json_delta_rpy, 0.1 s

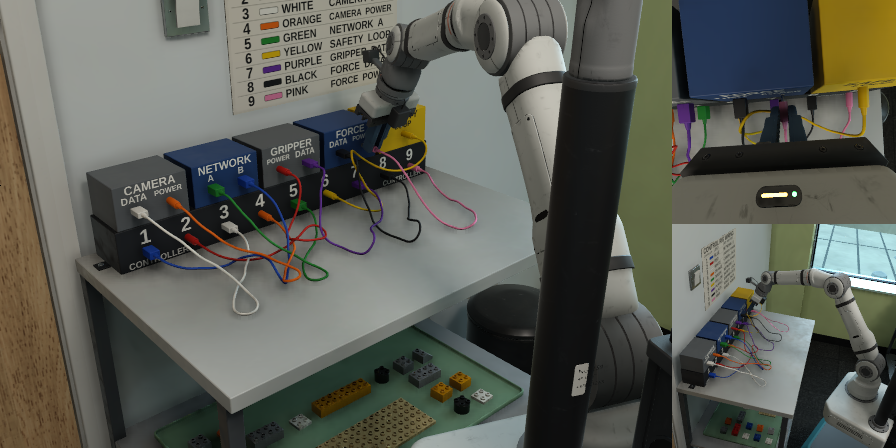R 756 33 114, 41 16 -90, 37 -93 0, 11. Camera -541 491 574, 87 -26 -42, -29 -96 -2

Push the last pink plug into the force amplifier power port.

{"arm": {"position": {"x": 2.1, "y": 1.1, "z": -0.1}, "grip": 0.00}}
